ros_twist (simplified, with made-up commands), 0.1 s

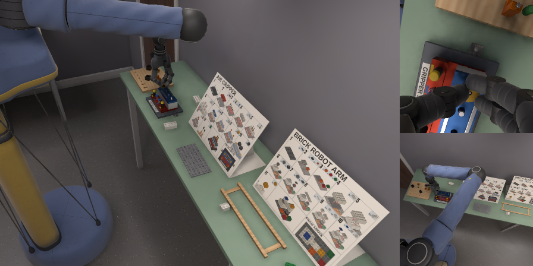R 676 -176 103, 0 -1 -100, 100 -6 0, 1, tips 0 -8 172, 15 8 174, -15 21 179. Base. Camera -207 -1364 1004, 54 54 -65, 73 -69 4

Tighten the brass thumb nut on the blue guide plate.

twist: {linear: {x: 0.000, y: -0.005, z: 0.006}, angular: {x: 0.00, y: 0.00, z: 0.00}}
gripper: {position: 0.000}
thumb: {thumb_x: 0.000, thumb_y: 0.016, thumb_z: 0.000}
index: {index_x: 0.000, index_y: -0.072, index_z: -0.022}
middle: {middle_x: 0.000, middle_y: 0.033, middle_z: 0.028}
cmd_vel: {linear: {x: 0.000, y: 0.000}, angular: {z: 0.00}}
